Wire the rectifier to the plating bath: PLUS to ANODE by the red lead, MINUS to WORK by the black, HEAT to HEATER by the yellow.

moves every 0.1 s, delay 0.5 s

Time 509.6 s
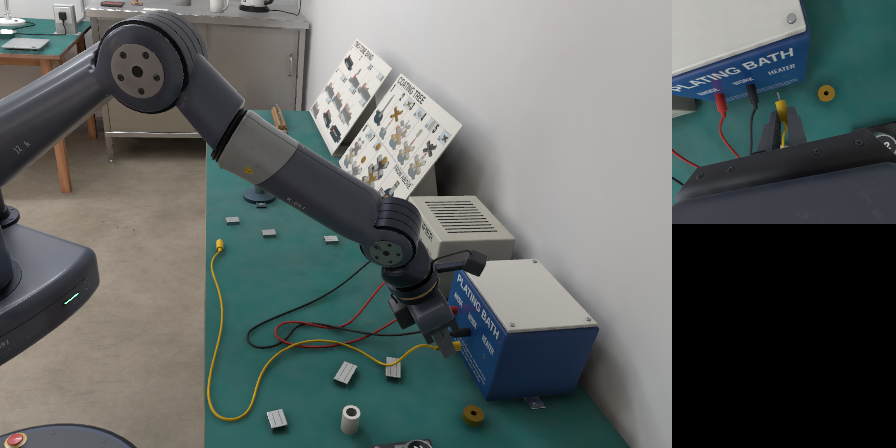C528 R555631404548587511522500402013e454537404

hold
R504500493
R508501487
R508502490
R506499498
R505499502
R506499502
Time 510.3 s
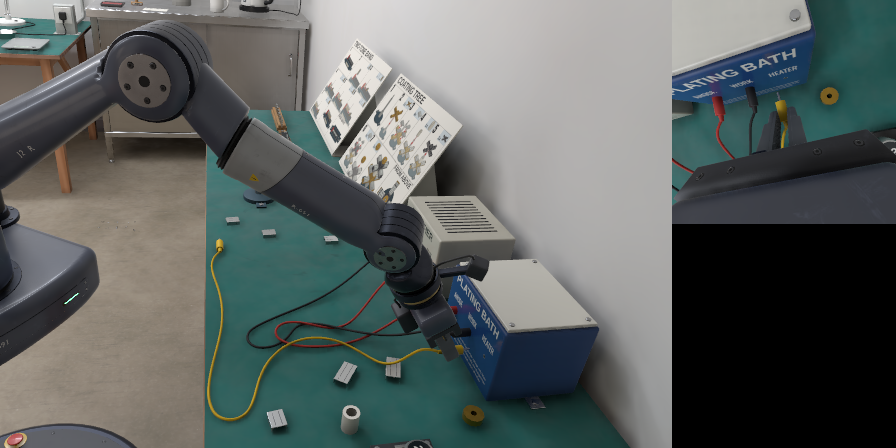C528 R555632404549587511522500402013e455539403

R507499501
R506499501
R504499501
hold
hold
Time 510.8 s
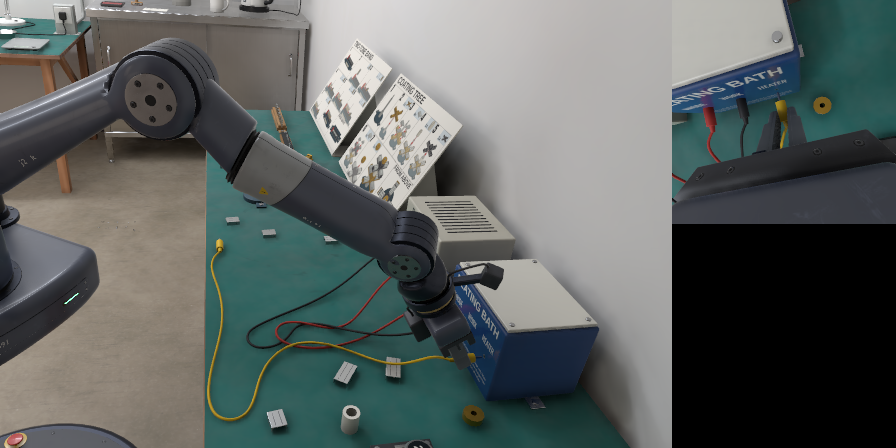C528 R560633401549587511522500402013e457543402

R504499501
R508498501
R510498502
R511498502
hold
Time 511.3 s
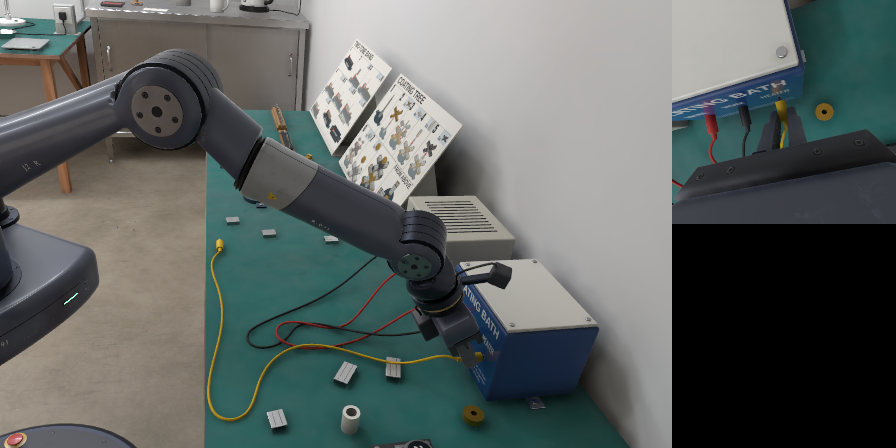C528 R562633401548587511522500402013e458545402

R508497501
hold
hold
R502498500
R498498499
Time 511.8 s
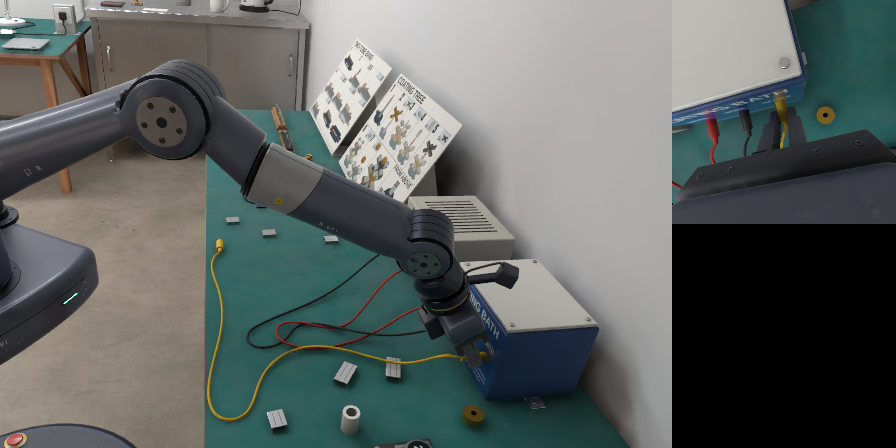C528 R564633402547588511522500402013e460548403

R497498499
hold
hold
R497498499500500500521
hold
hold
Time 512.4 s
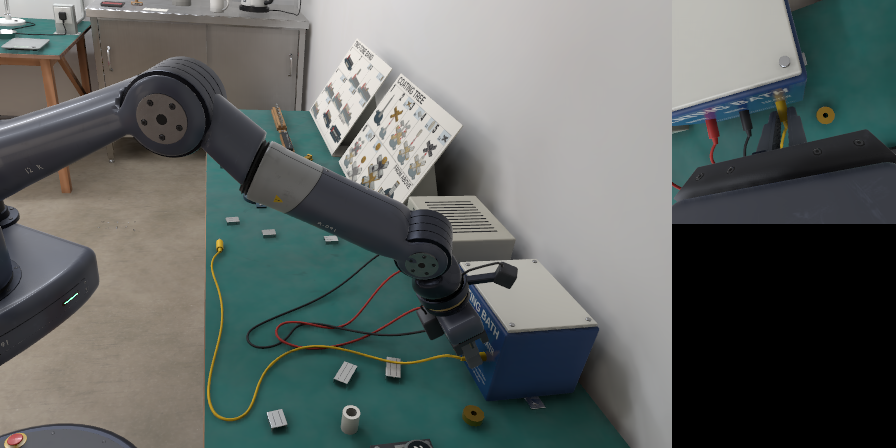C528 R564633402548587511522500402013e459547403

hold
R498498500
R494491499
R489481498
R482468497500499500500
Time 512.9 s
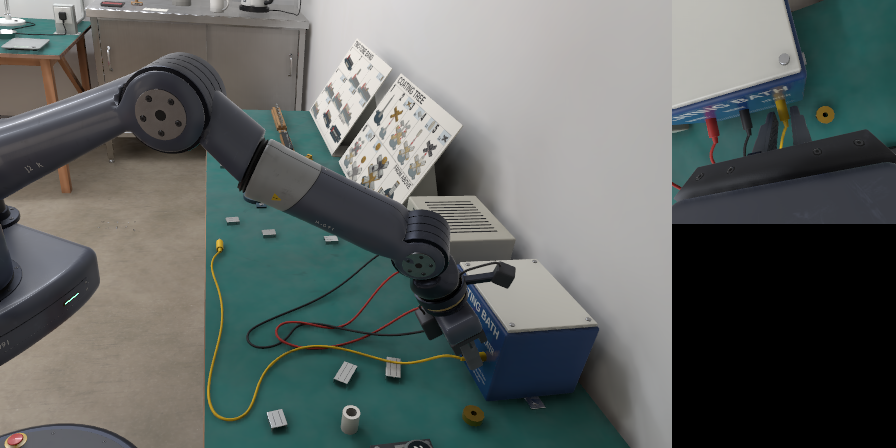C528 R563633402548587511522500402029e459546403

R474460501500496500500
R466460511500490500500
R460463522500485500500
R456467530500481500500
R455471534500478501500
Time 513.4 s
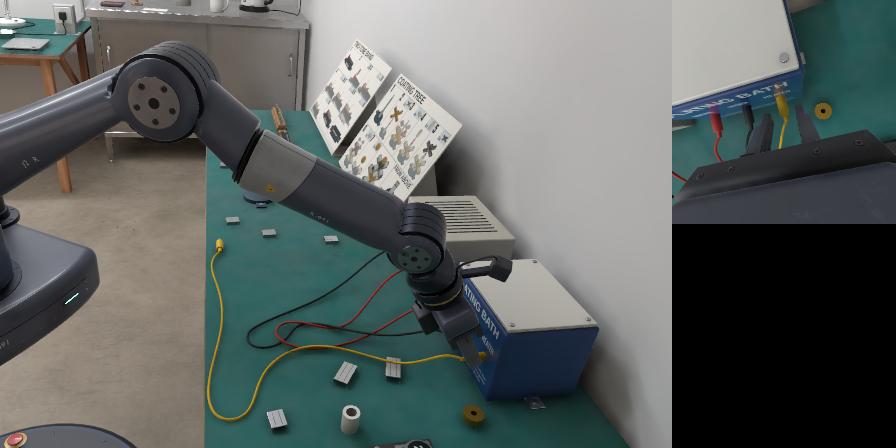C528 R560627401548587511522500402034e455537402

R454478535501478501500
R452484537501477500500
R451491538500477500500
R450496539500477501500
R452500538500478501500
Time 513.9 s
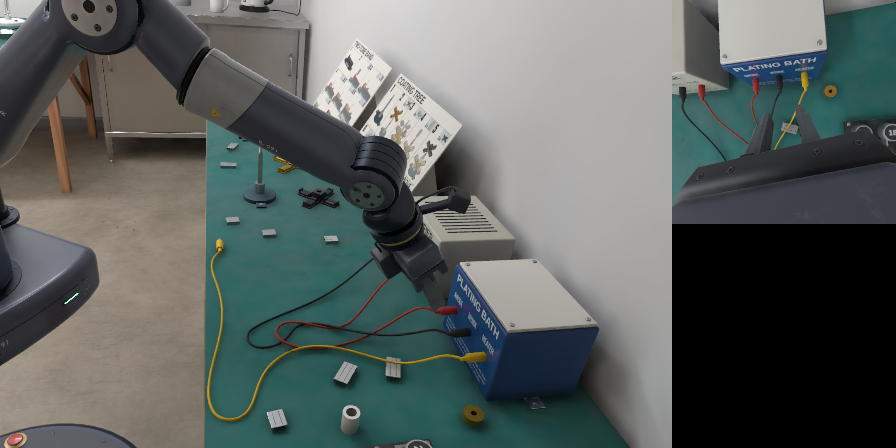C528 R540608411545587522545499411034e438515406

R451503538500478501500
R450504539501478501500
R451504538501479500500
R450505538500478500500
R451504538500478500500
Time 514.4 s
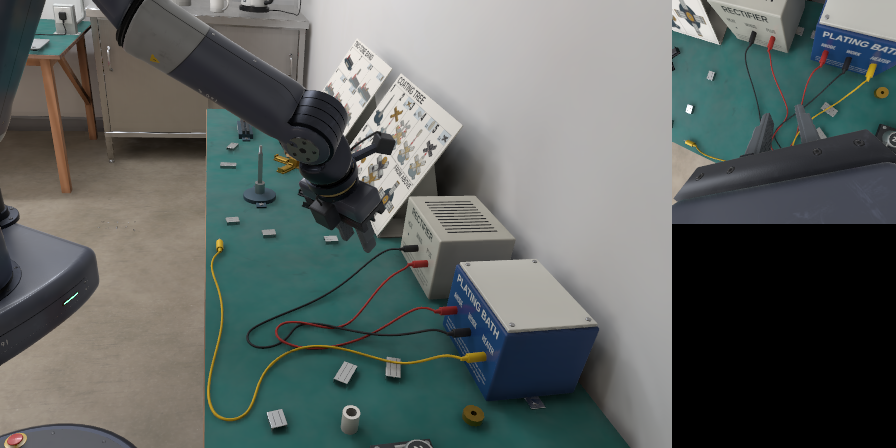C528 R514602432532587538578499438034e424504411

R451504539501478501500
R451505538501479501500
R452507537500479500500
R456510535500481500500
R462519531500484501500
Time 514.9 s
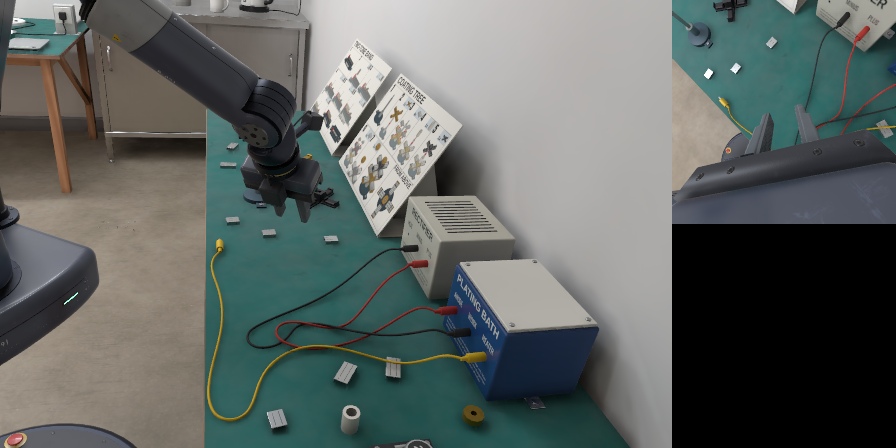C528 R487605454514587548597499474034e415499418

R470528526500487501500
R482535518501492500500
R490539511
R496534505500499500500
R498527503
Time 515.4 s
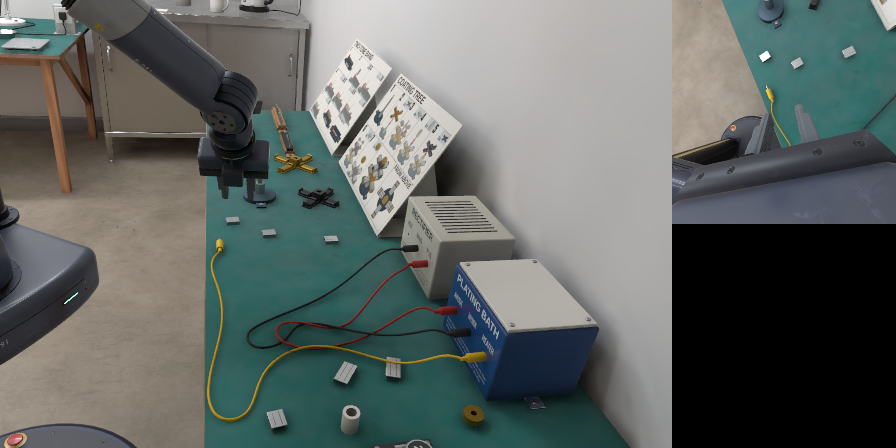C528 R461611476493587549599500514034e412498426

R499515501
R499505500
hold
R500500500
hold
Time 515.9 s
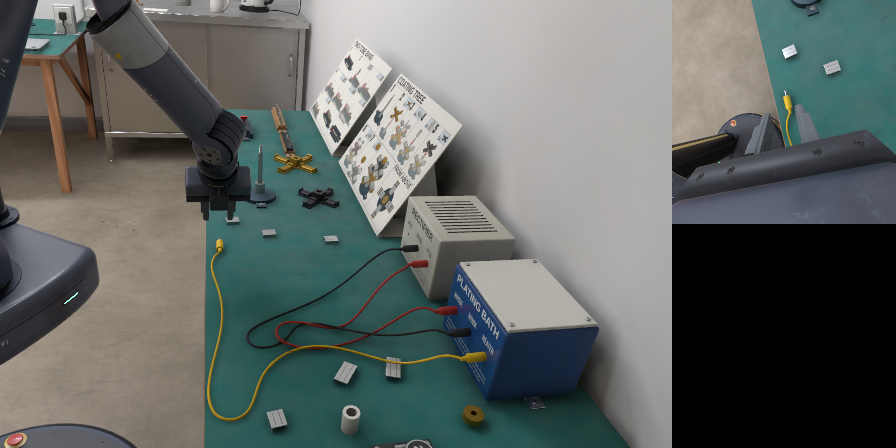C528 R456628482489587549598500522034e423507435

hold
R499507504500501500500
R498516508
R498523511500501500500
R499526511500502500500
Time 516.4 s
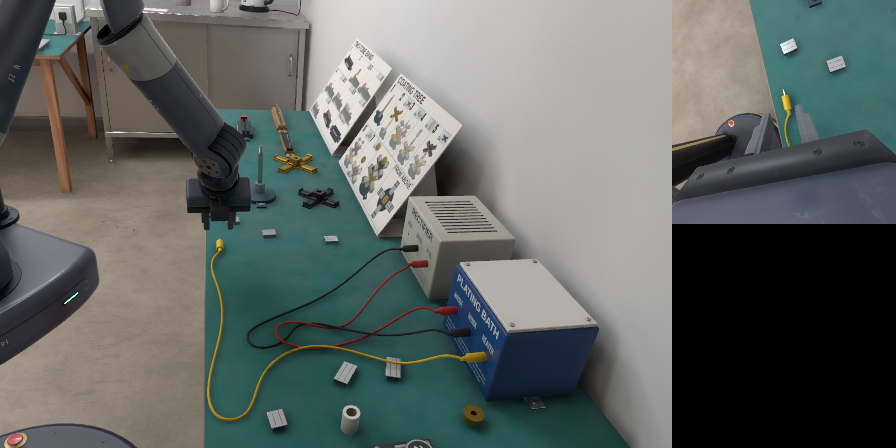C528 R456631483489587549598500522034e424508436

R499523507
R499517502
R499511499
R500506499
R500503499
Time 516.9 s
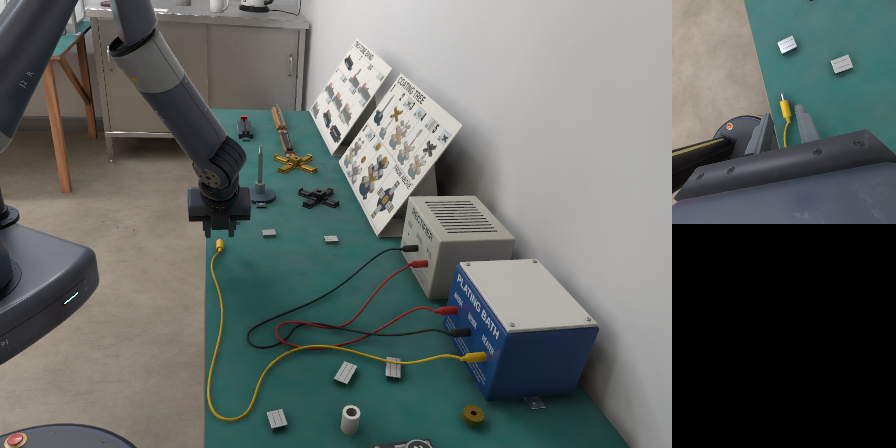C528 R455641488490587549598500520034e430514441

hold
R499499499
R499499499500500500466
hold
hold
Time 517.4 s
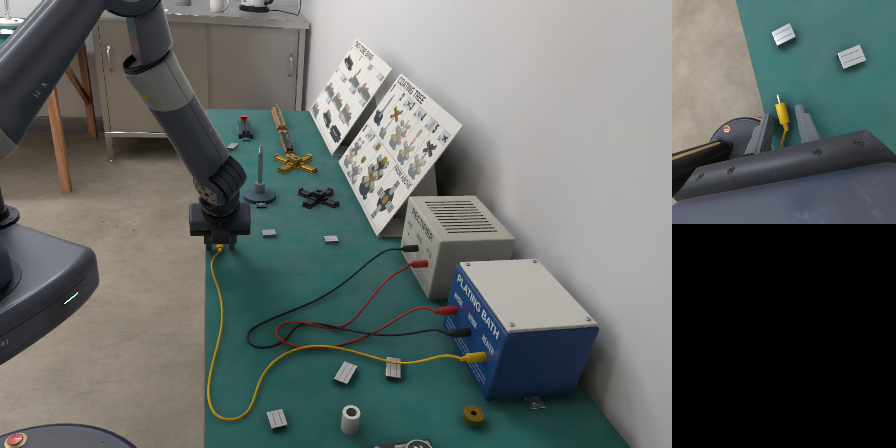C528 R455647488490587549598500520034e433518444

hold
hold
hold
hold
hold
R499490500
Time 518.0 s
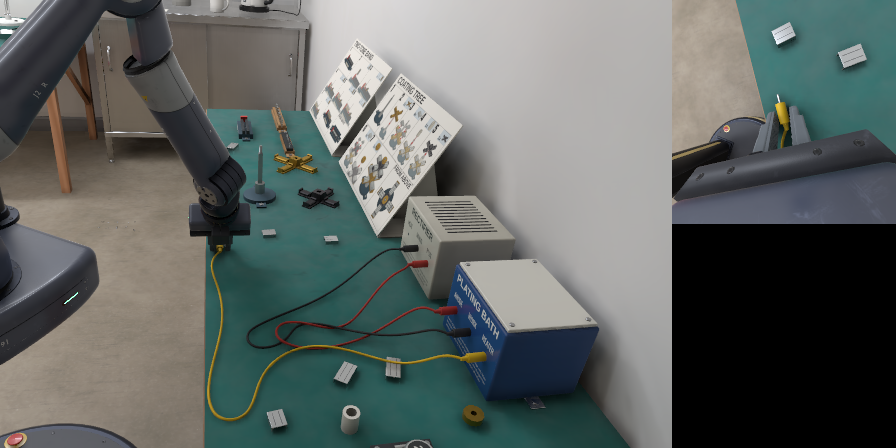C528 R455647488490587549598500520013e433518444

R500478500
R501465499500503500500
R503454499500507500500
R507445500500513500500
R511442500500519500500
R514440500501522500500
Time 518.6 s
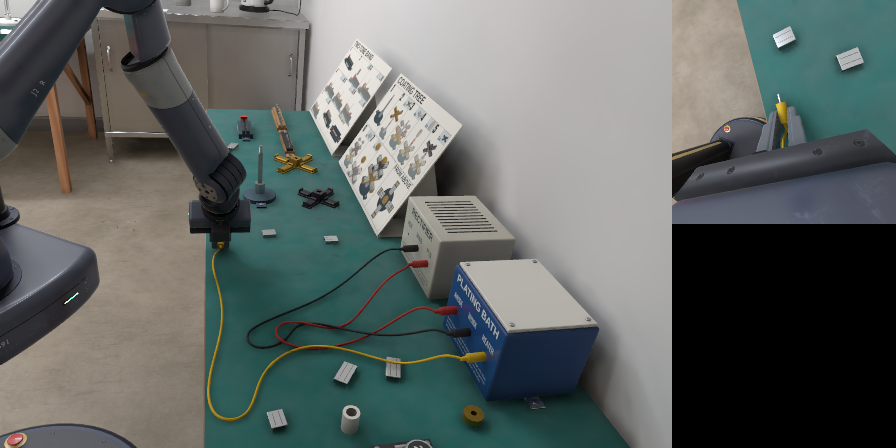C528 R455642488490587549598500520012e430515442

R518442500501524500500
R529449501500526500500
R539459501500527500500
R550470500500528500500
R557483499500527500500
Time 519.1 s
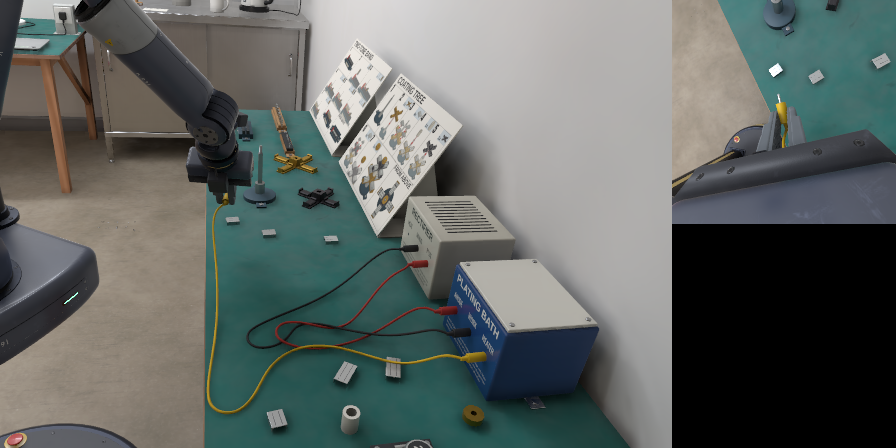C528 R460613488504587550600500492012e410499431

R560496500500526500500
R559505501500525500500
R557515501500525499500
R553524501501525499500
R548535501501525500500
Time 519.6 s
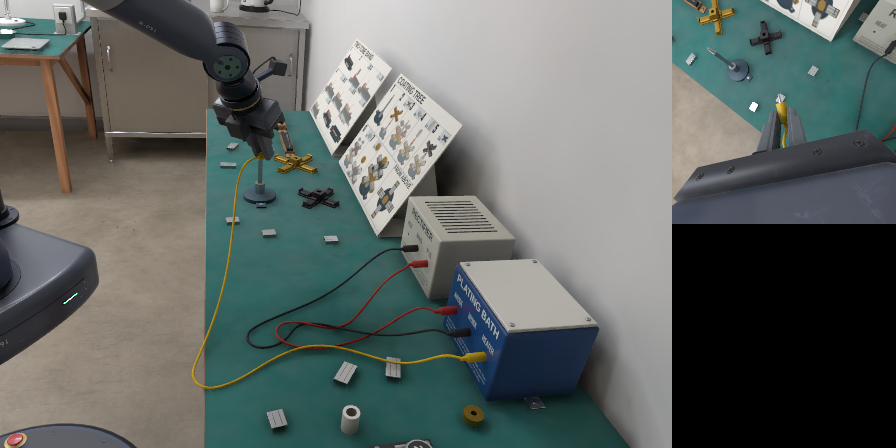C528 R487593488529587540581500441012e406496429

R541543502500524500500
R536545503500521499500
R531544504500517499500
R527540504500512500500
R523534504500507500500
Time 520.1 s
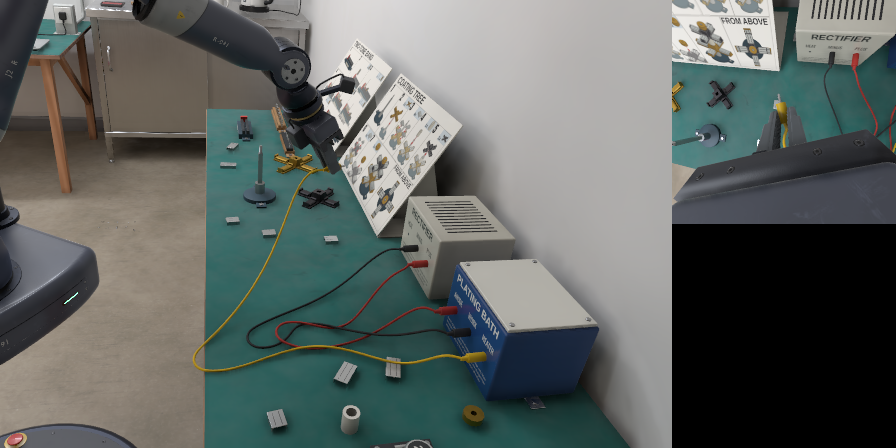C528 R514603489542587524549501413012e425510439

R519529503
R516525503
R511516502
R505507501
R501502500
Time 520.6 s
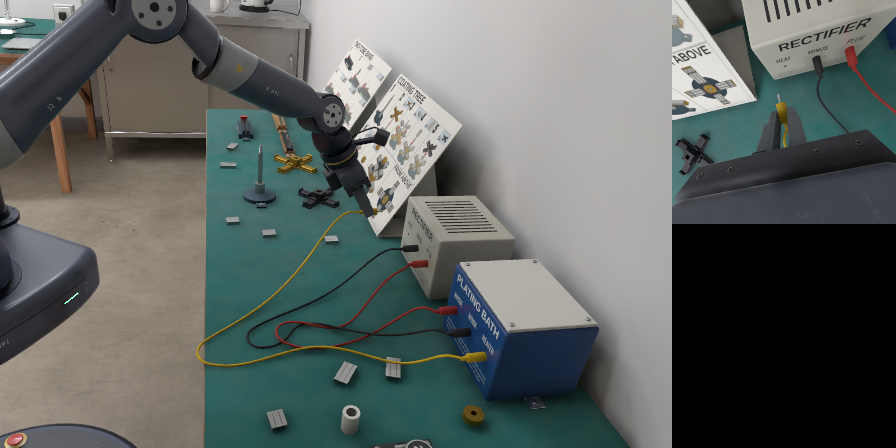C528 R532625491548587511522500403012e441530449

hold
hold
hold
R505499493
R510499488
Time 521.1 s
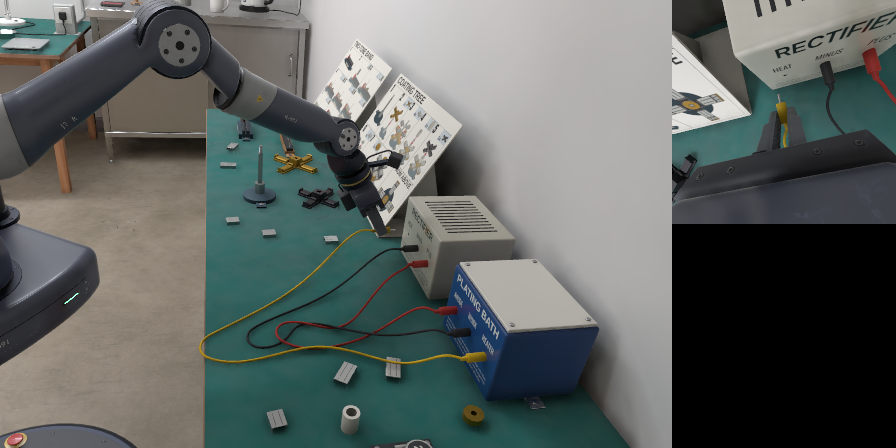C528 R537633492548587511522500402012e446539450

R510499491
R507498498
R506499501
R506499501
R507499501
R507498501
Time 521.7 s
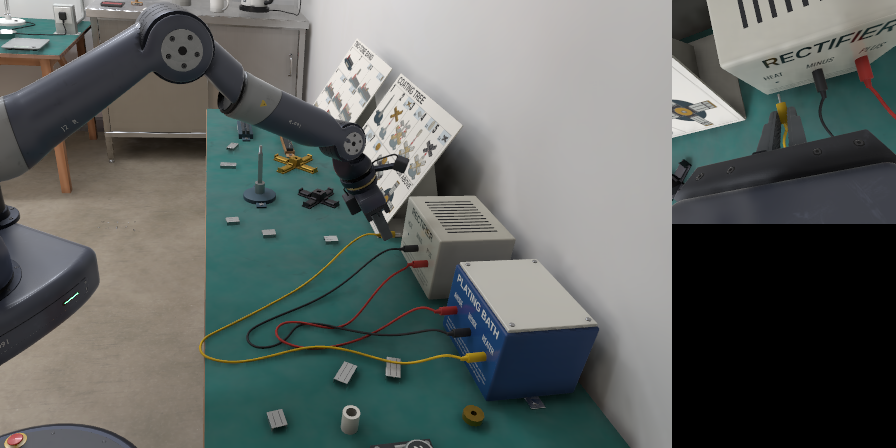C528 R541633489548587511522500402012e448540449

R503499501
R501499500
hold
hold
hold
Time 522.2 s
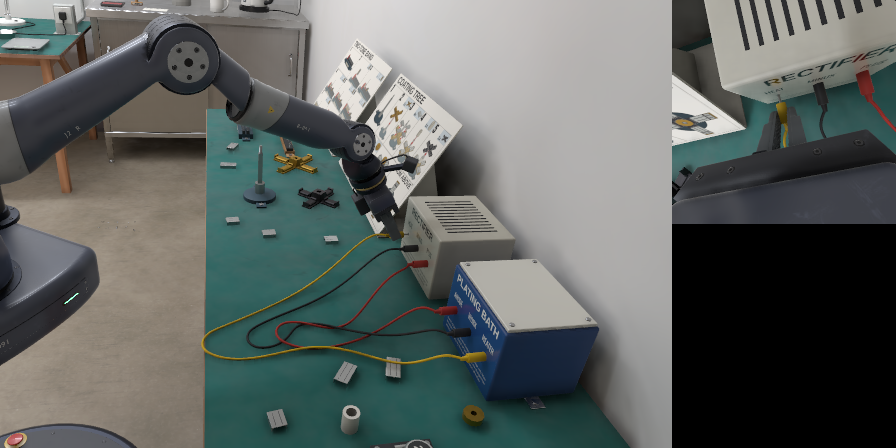C528 R545633489548587511522500402012e449544449

R504499501
R507499501
R509498502
R509497502
R509497502
R507498501501500497500
hold
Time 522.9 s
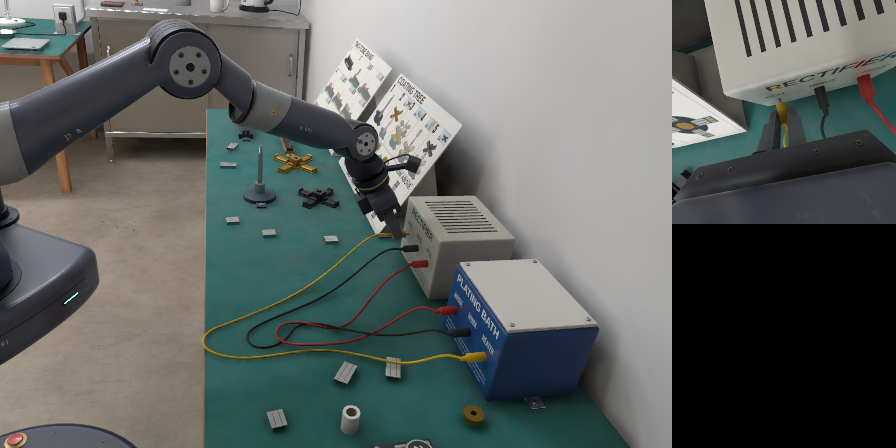C528 R546633490547588510522500402012e450546449

hold
R506498501
R508498501
R508498501501500498500
hold
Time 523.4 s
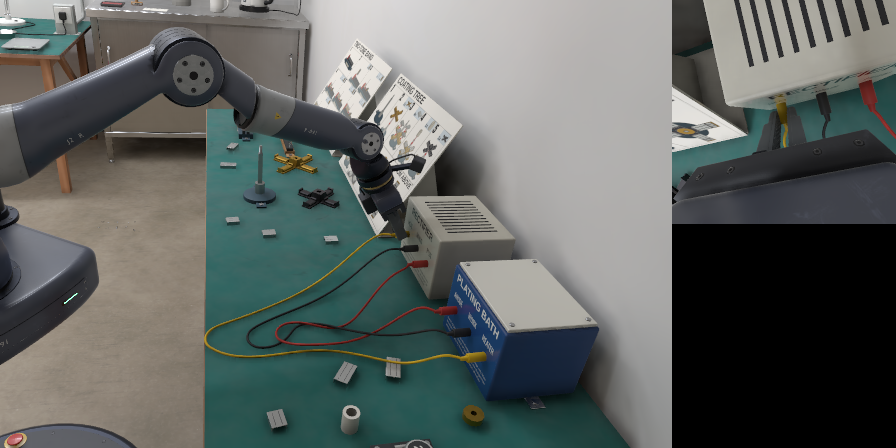C528 R547633490547588510522500402012e451548449

hold
hold
R503498500
R498499499
R497499499
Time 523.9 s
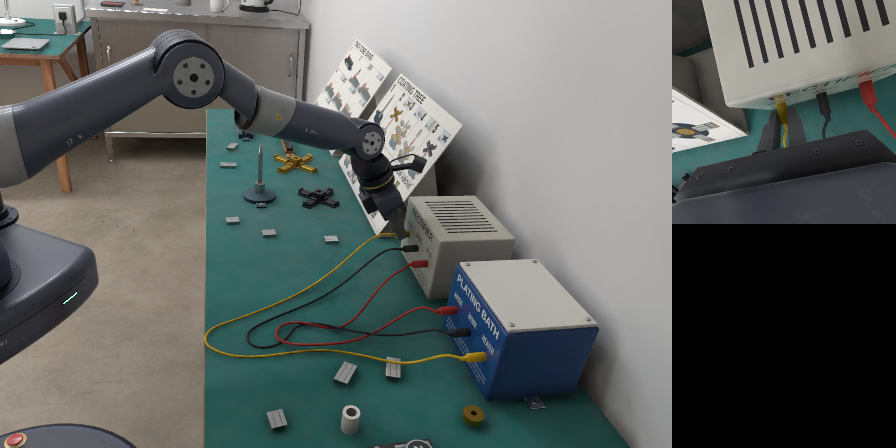C528 R547633490546588510521500402012e451549450

hold
hold
R498499499500500500522
hold
hold
hold
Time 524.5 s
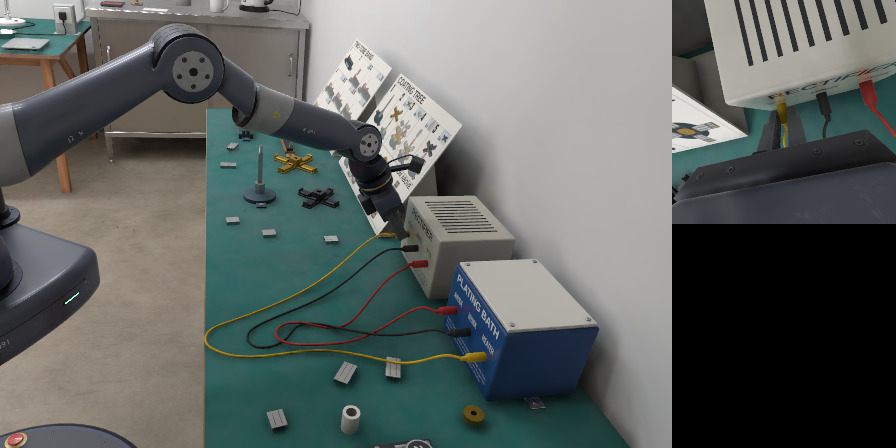C528 R547633490548587511521500402012e450546449

hold
hold
R498498499
R495492498
R491484498
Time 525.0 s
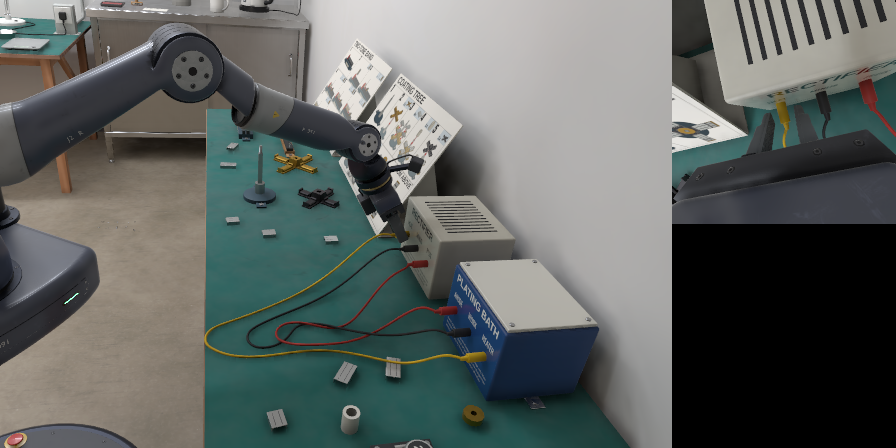C528 R547633490548587511521500402034e450546449

R486474497
R480467495500500500526
R474460494
R469458493
R465457492
R464460492
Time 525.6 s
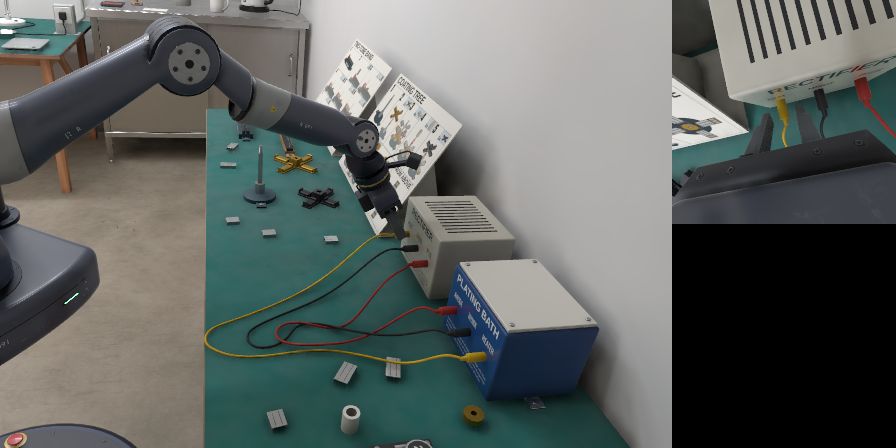C528 R544629489548587511522500402034e447539448

R466462492
R470467492
R477475494
R483481496
R490489498
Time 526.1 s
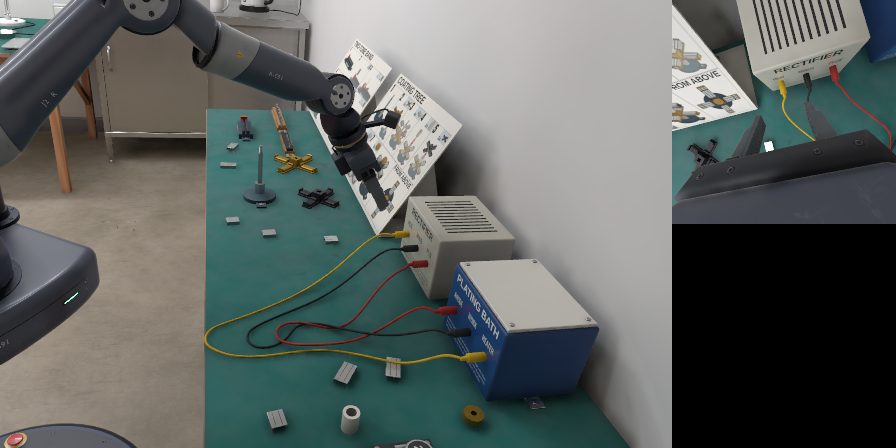C528 R529607486549587511522500402060e432517443

R496496499
hold
R499499499
hold
hold
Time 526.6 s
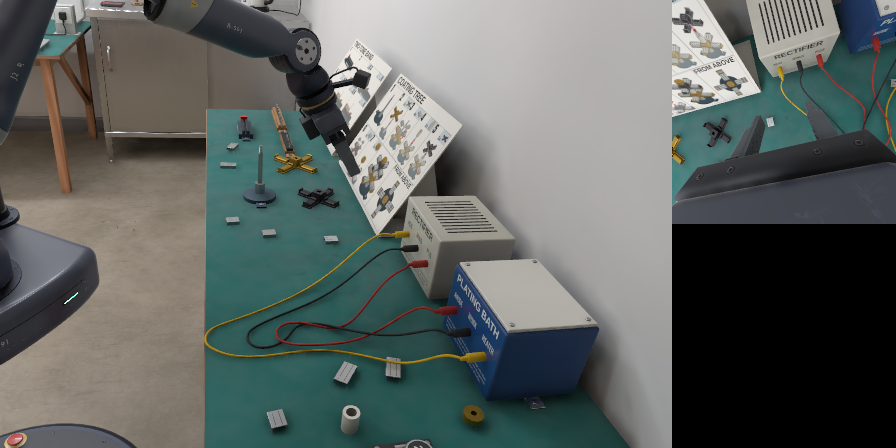C528 R516593483548587511522500402060e421507438

hold
hold
hold
hold
hold
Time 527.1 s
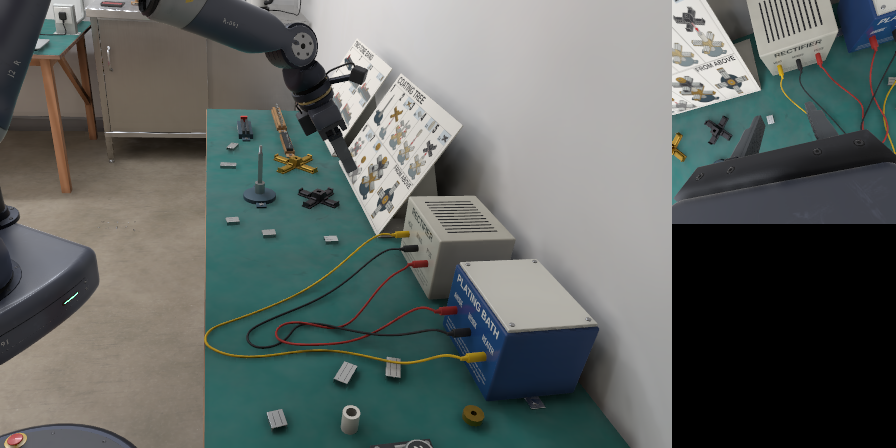C528 R515593483548587511522500402060e421506438

hold
hold
hold
hold
hold
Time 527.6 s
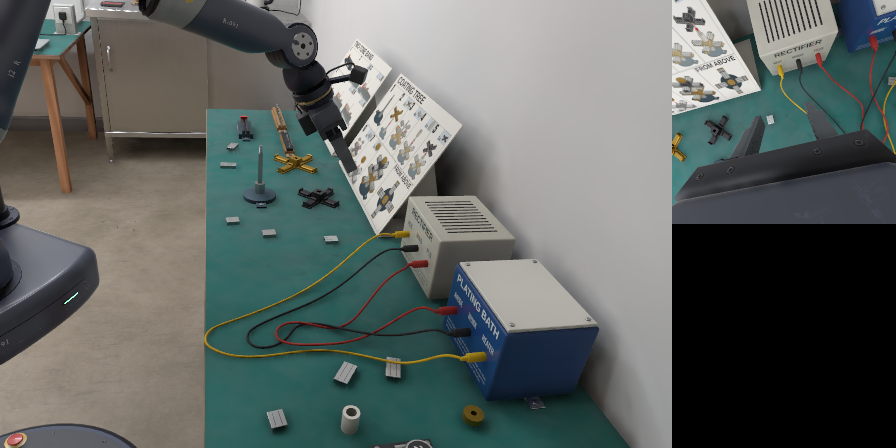C528 R515593483548587511522500402060e421506438

done
